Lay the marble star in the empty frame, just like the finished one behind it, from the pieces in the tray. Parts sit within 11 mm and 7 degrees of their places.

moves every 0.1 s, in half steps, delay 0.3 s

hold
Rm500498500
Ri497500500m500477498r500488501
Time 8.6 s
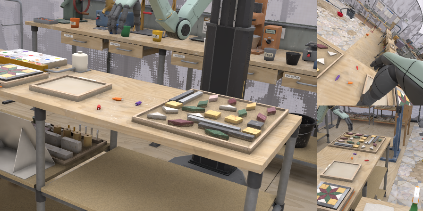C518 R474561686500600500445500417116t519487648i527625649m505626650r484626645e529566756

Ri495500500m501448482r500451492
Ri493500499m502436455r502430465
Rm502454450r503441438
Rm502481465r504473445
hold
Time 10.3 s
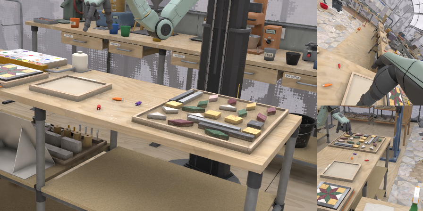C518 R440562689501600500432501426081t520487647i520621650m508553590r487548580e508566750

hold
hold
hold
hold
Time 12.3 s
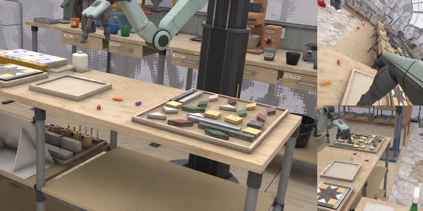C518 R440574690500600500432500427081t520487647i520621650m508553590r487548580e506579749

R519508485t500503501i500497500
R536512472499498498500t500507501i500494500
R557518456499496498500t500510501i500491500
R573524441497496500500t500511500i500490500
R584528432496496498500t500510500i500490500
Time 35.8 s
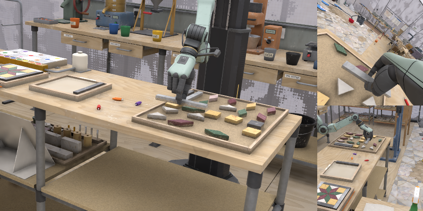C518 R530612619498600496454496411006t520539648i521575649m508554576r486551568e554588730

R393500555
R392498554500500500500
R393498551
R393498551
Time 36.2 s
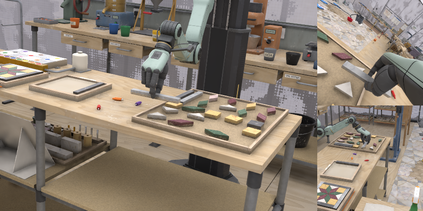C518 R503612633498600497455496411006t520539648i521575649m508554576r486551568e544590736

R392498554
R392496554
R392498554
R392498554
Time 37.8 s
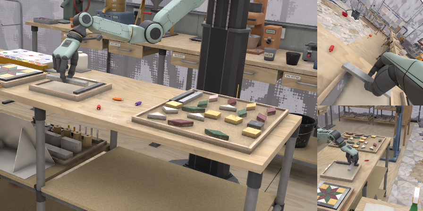C518 R411616678499600497456497410006t520539648i521575649m508554576r486551568e497572751

R485502507
R494500502500500500500
hold
hold
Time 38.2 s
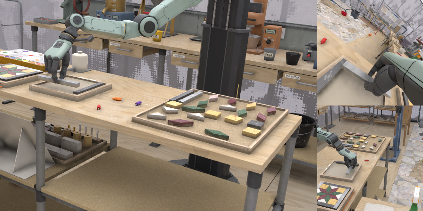C518 R403619682498600497456497410006t520539648i521575649m508554576r486551568e490565752

hold
R503508500
R501520502497502500500
R501526502
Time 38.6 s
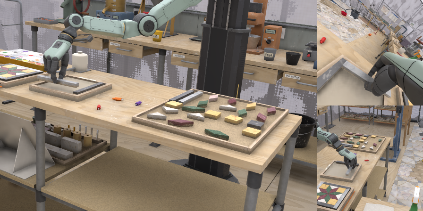C518 R402619682498600497456497410006t520539648i521575649m508554576r486551568e489564752

R500522500
R500516500
R500508500
R501504502
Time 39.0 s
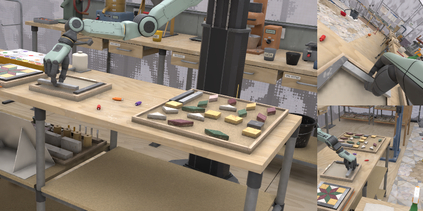C518 R402624682499600496455496411006t520539648i521575649m508554576r486551568e489565752

R501502502
R500500500
hold
hold
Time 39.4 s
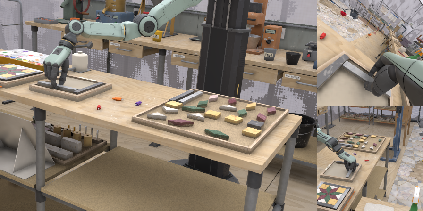C518 R403626682499600496455496411006t520539648i521575649m508554576r486551568e489564752

R500500500t503518494i503483494
Rt501506498i501494498
Rt500499500i499500500
Ri499500500
Rt500499500i500501500
R502498503492500503500
R504494505483500508500
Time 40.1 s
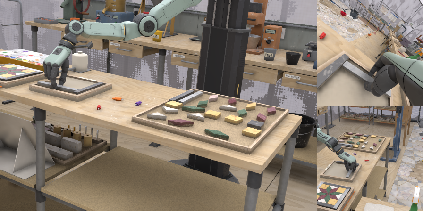C518 R402626682499600496455495411009t519537648i521576650m508554576r486551568e489564752

R504494505477500513500
R502494506474500512500
R505494506476500511500
R504494505477500510500
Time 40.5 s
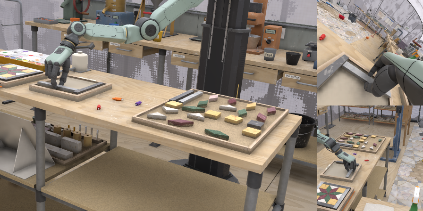C518 R403625682494599488455486412010t519537648i521577650m508554576r486551568e492569755

R500498500480500510500t500499500m500500501r500500501
R497498492485500507500t500498500m500499505r500499504
R492498483492500503500
R489502476t500499500m500500502r500499503
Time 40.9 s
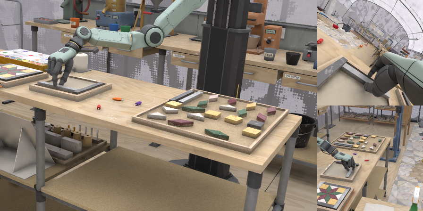C518 R403623683486595472457469415010t519537648i521577650m508554576r486551568e498578761

R490500477m500500501
R493500485t501501500
R497500492
Rt501503500
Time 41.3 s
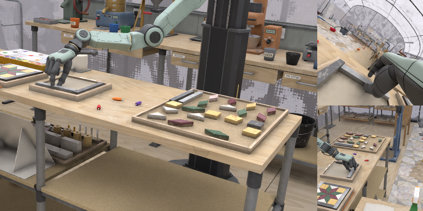C518 R401623679483592466458462417013t519533648i521577650m509553580r487550572e498577761

R500494500
R501486502t500503500
R501478502
R500474500
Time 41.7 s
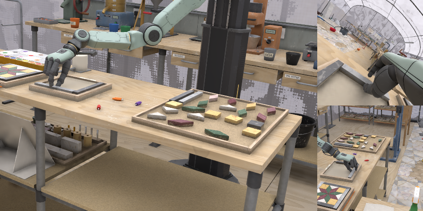C518 R400623677483592466458462417013t520533648i521577650m509553581r487550572e496576759

R500480500t499499500i499501500m500500503r500499503
R500484500m500498504r500499505
R500490500t500498500m500498505r500499505
R500494500i500501500m499499504r500500504
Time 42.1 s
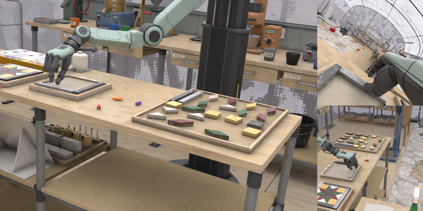C518 R400619678483592466458462418010t520535648i521577650m509553581r487550572e497576759

hold
Rm500501502
Rm500501502r500500501
hold
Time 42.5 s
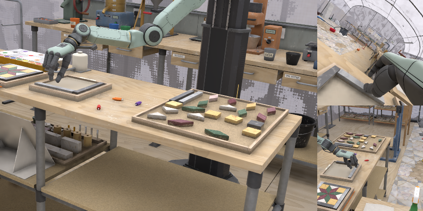C518 R400616678483592466458462418012t519534648i520578650m508550586r487548578e497576759

R504500499t500497500i499503500m500501502
R521496494500494500500t500493500i499506500
R543492487502488499500t500490500i499509500
R568488480504480499500t500489500i499510500
R587486475506474498500t500490500i500510500
R601486470508472497500i500506500
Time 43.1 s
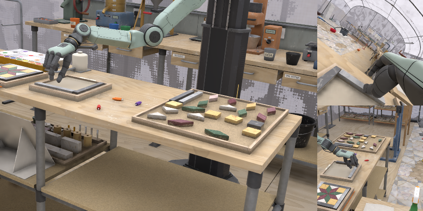C518 R401616677483592466459462417015t519532648i520581650m508552589r487549580e498577760

R608490466508470497500
R614494464508468497500
R615494466508466497500
R615496466508466497500
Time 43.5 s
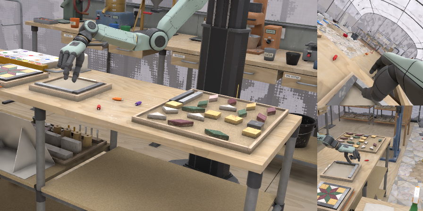C518 R421613672490594467475466409036t519519648i520594650m508552590r487549580e504582759

R614498464509466498500
R614500464507466499500
R614500464507466499500
R614500464507468499500
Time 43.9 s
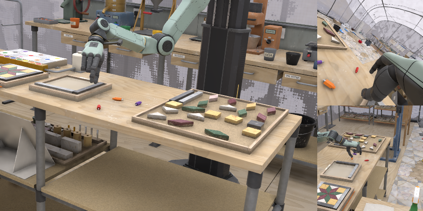C518 R446612665499596471497471404037t519518648i520594650m508552590r487549580e512587756

R614498464507468499500
R617500465507466499500
R617500465508466501500
R615500466508468501500
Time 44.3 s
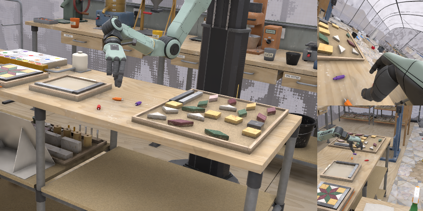C518 R471612657504597478521477405037t519518648i520594650m508552590r487549580e520589751

R614500464507468502500
R614500464505468503500
R617500465507468502500
R615502466507468502500
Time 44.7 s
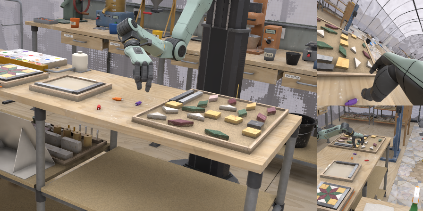C518 R497612650507599485544484412037t519518648i520594650m508552590r487549580e527589745

R614504464505468503500
R614508467504468505500
R609510468504470505500
R599510471502472503500
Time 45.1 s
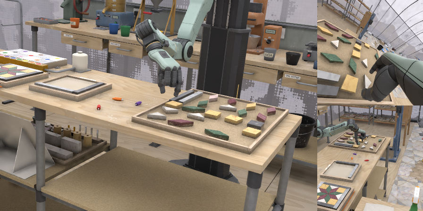C518 R523612642507599492565490425037t519518648i520594650m508552590r487549580e535588737

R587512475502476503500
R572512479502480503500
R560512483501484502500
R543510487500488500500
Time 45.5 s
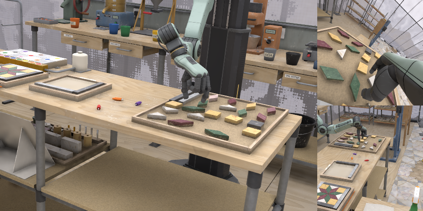C518 R547615635504600497581495442037t519518648i520594650m508552590r487549580e543584728

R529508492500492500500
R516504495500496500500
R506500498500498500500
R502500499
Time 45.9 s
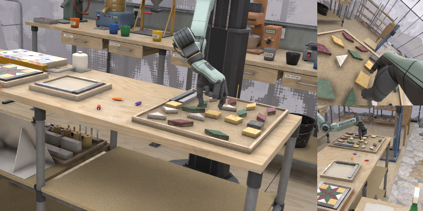C518 R561617631502600499588498453037t519518648i520594650m508552590r487549580e549581723

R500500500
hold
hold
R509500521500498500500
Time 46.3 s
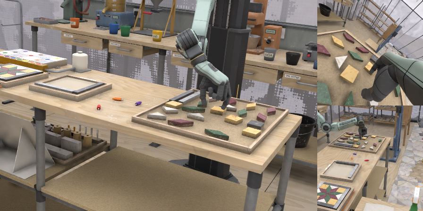C518 R563618631502600499589498455037t519518648i520594650m508552590r487549580e550581722

R522500541
R528500552500498500500
R528498552500496500500
R522500541
R517500528
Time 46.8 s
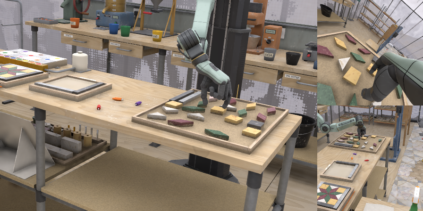C518 R564618634502600499590498456037t519518648i520594650m508552590r487549580e551584726

R508500514
R502500506
R500500503
hold
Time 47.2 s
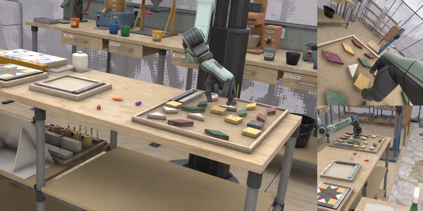C518 R570618644502600499590498457037t519518648i520594650m508552590r487549580e554590733

R500500500
hold
R500502500
R500514500
R500526500500498500500
R500530500
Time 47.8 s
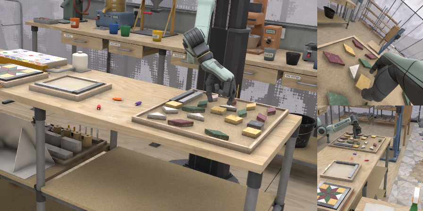C518 R571618645502600499590498457037t519518648i520594650m508552590r487549580e554590734

R500528500
R500522503
R500516503
R500508500
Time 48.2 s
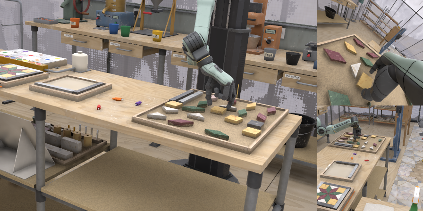C518 R571622645502600499591498458037t519518648i520594650m508552590r487549580e554591734

R500504500
hold
hold
hold
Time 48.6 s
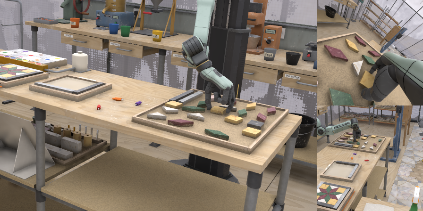C518 R571626645502600499591498458037t519518648i520594650m508552590r487549580e554591736

Rt500504500i500497500
Rt500508500i500493500
Rt500511500i500490500
Rt500502500i500498500
Rt501508499i501492499m500500497r500500498
Rt501515497i502485497m500499496r500500496
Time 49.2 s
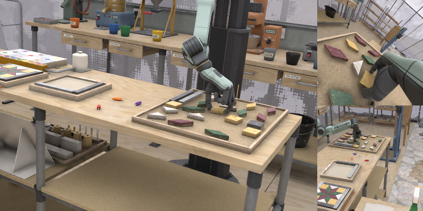C518 R571626645502600499591498458032t519521648i520591650m508552590r487549580e554591736

Rt502519496i503481496
Rm500500496r500500496
Rt501520496i502480496m500500496r500500497
Rm500500496r500500497
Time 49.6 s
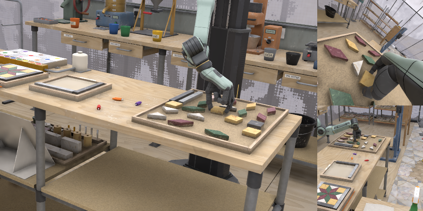C518 R571626645502600499591498458028t519524649i520589650m508552588r487549578e554591736

Ri502480496m500500496r500501497
hold
R500488500m500500496r500501497
R500464500
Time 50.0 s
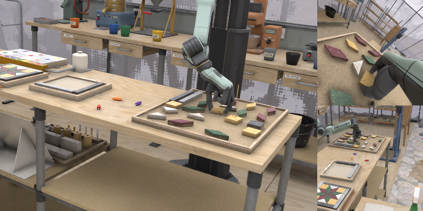C518 R571626645502600499591498458027t519524648i519588650m508552582r487549573e554591736

R485450504500508500500m500501497r500501497
R461452508500522500500
R440464514502536499500
R427474517502544499500m500502499r500501499
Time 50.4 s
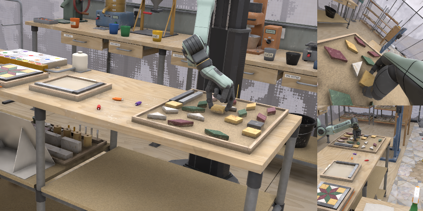C518 R571623645502600499591498458027t519524648i519588650m508552578r487550570e554591735

R421480519500546500500
R421486519500546500500
R421490519501546502500
R421494519501548502500
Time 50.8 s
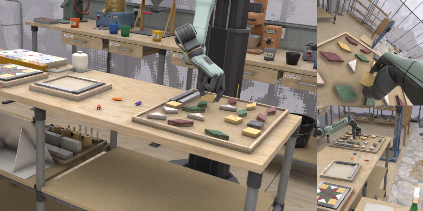C518 R559615648502600499578498437028t519524648i519588650m508553576r486551568e550593739

R421494519500548503500
R421496519500546503500
R420498517501546502500
R420500517501546502500
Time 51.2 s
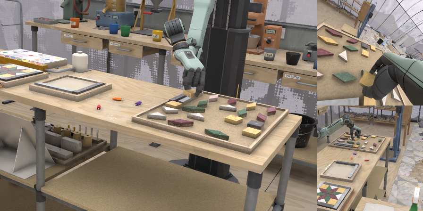C518 R541612652502600498550498413028t519524648i519588650m508554575r486552567e547597747

R420498517498548501500
R421498519498548501500
R422500517501546502500
R422500517501546502500
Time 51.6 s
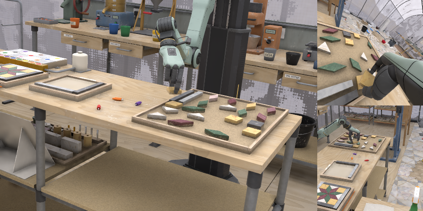C518 R523612656501600498516498401028t519524648i519588650m508554575r486552567e545599753

R421500516501548502500
R422500517501548502500
R420498517500546503500
R420498517500546503500
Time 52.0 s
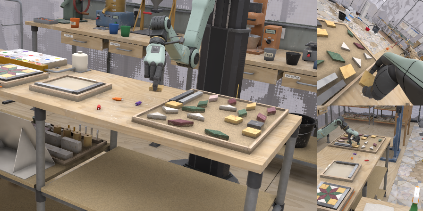C518 R505612660501600498480498402028t519524648i519588650m508554575r486552567e544599755

R421500519501546502500
R422500517501548502500
R421498516501548502500
R421498516501546502500
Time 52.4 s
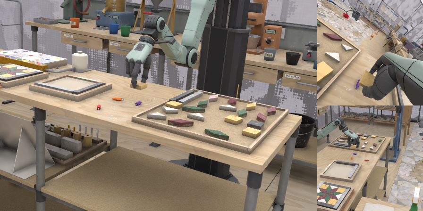C518 R489612664500600497450498414028t519524648i519588650m508554575r486552567e541599755

R420500517501546502500
R420500517501548502500
R420500517501548502500
R421504516502546503500
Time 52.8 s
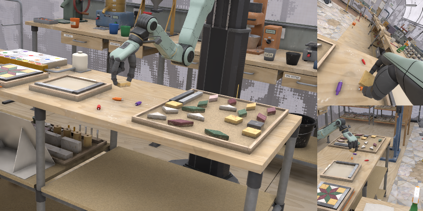C518 R469612668499600498420498441028t519524648i519588650m508554575r486552567e536596752

R421506516502546503500
R421508516501548502500
R421508516501548502500
R423512515501546502500
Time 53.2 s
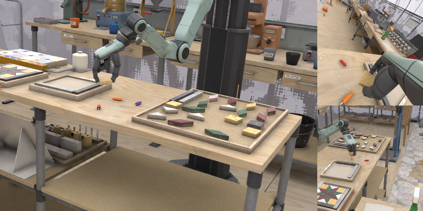C518 R454612672499600499405499469028t519524648i519588650m508554575r486552567e529591746

R427514514501544502500
R434514513501540502500
R443512511501534502500
R452512510501528502500
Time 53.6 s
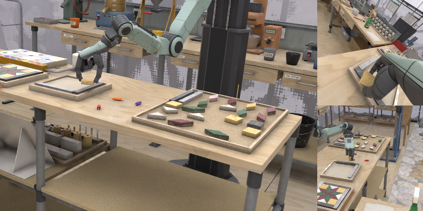C518 R434615676498600500400498510028t519524648i519588650m508554575r486552567e520583740

R464510505498522501500
R475508504498514501500
R484504505501508502500
R492500503501506502500
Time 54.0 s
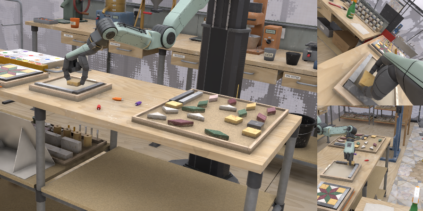C518 R421618679498600501407498536028t519524648i519588650m508554575r486552567e511572734

R497498500
hold
hold
R502510499
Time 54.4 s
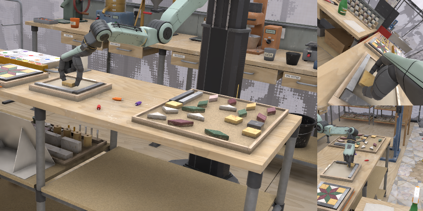C518 R416619680498600501410498544028t519524648i519588650m508554575r486552567e507568732

R503520500
R503522500
R500520500
R499514498
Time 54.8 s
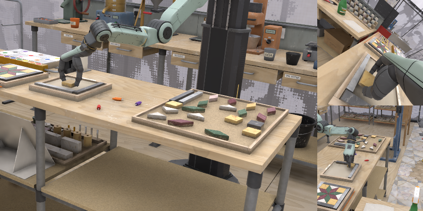C518 R416620680498600501410497544028t519524648i519588650m508554575r486552567e507567731

R499506498
R500502497
hold
R500500500
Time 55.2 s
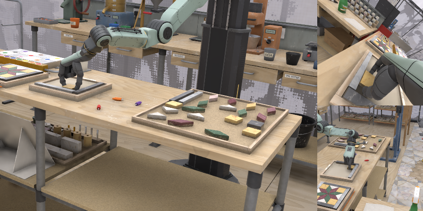C518 R417625680498600501410497544028t519524648i519588650m508554575r486552567e507567731

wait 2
Rt500515497i502485497
R500500500t500505499i501495499
Rt500499500i500501500
hold
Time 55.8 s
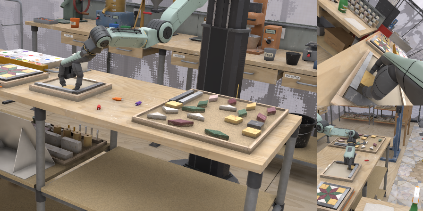C518 R416625680498600501410497544028t519524648i519588650m508554575r486552567e507567731

Rt500499500
Rt500499500i500501500
Rt500497500i500502500
Ri500503500
Ri500502500m500500501r500499501
Rm500499506r500498506
R500500500499500498500m500499506
R498496501495500491500m500499505
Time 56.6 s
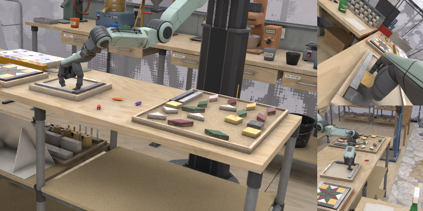C518 R416625679498600501410497544034t519520648i519592650m508554575r486552567e507567731

R497492502492500483500t501499500
R494490502490500480500m500499502r500500501
R497490502488500479500m500499504r500499504
R500492500491500482500m500500505r500499505
